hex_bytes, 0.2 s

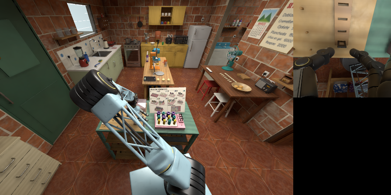R -114 798 612, 4 100 0, 100 -4 -6, 36, tips 0 -31 175, 30 123 159, 0 29 178, -30 121 160. Base. Head -15 41. Camera 1766, 0 65 76, 100 0 0

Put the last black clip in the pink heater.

8017F6840800800800C27800800800800800800800800800800800800800800800800800
